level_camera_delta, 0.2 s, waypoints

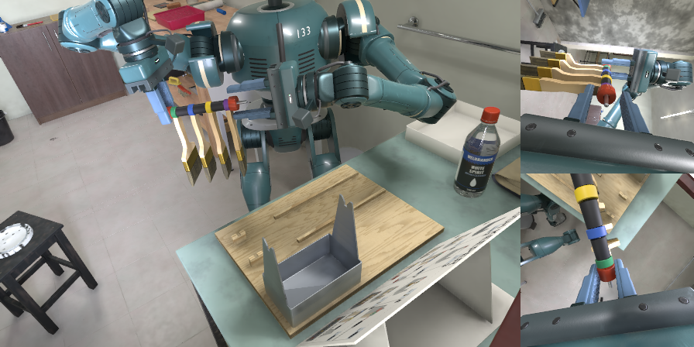R -228 319 644, 13 99 -5, -17 -2 -98, 23. L -82 298 620, -98 11 18, -8 -98 16, 41. Base. Camera 1433, -8 61 79, 99 13 0

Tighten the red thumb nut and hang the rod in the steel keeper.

R500499500500500499477 L501500499550494492500 B500500500
